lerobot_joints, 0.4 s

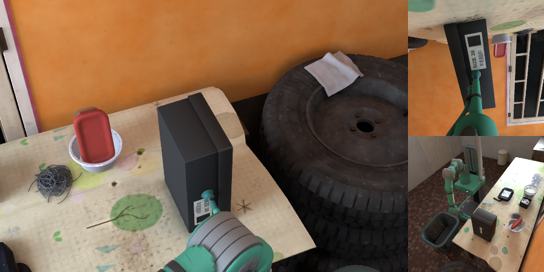R joints -18 41 32 92 75 103 -20, 508 454 160, 0 100 0, -100 0 -5, 40. Torso joints 539. Camera 129 -329 1356, 28 60 -75, 92 -39 3
{"j1.pos": -18.2, "j2.pos": 41.4, "j3.pos": 31.7, "j4.pos": 91.6, "j5.pos": 75.3, "j6.pos": 103.1, "j7.pos": -20.4, "grip.pos": 100, "t1.pos": 539.0}

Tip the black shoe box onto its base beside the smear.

{"j1.pos": -18.1, "j2.pos": 41.5, "j3.pos": 31.6, "j4.pos": 91.5, "j5.pos": 75.2, "j6.pos": 103.1, "j7.pos": -20.4, "grip.pos": 0, "t1.pos": 539.0}
